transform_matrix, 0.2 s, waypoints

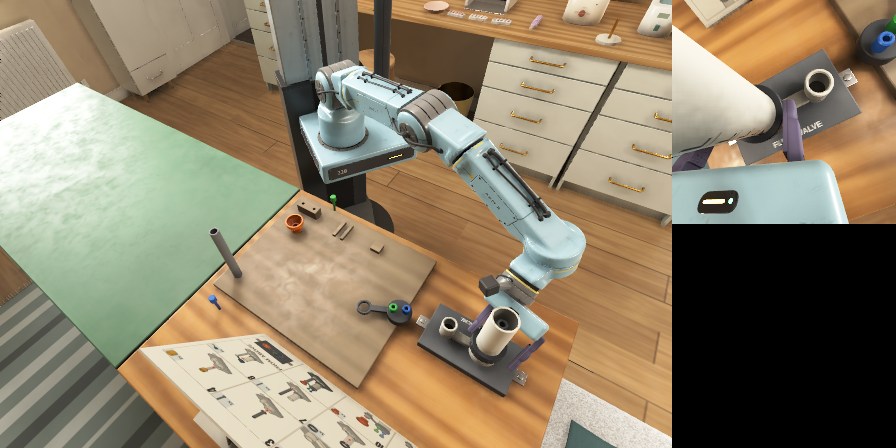R 798 10 61, 24 -74 -63, -95 -31 0, 72. Camera 978 -270 701, -62 14 -77, 31 95 -8
matrix: 0.193 -0.950 0.244 0.798 -0.597 -0.311 -0.739 0.010 0.779 -0.003 -0.627 0.061; gripper: 0.072

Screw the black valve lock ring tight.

matrix: 0.221 -0.931 0.290 0.796 -0.582 -0.365 -0.727 0.007 0.783 -0.008 -0.622 0.062
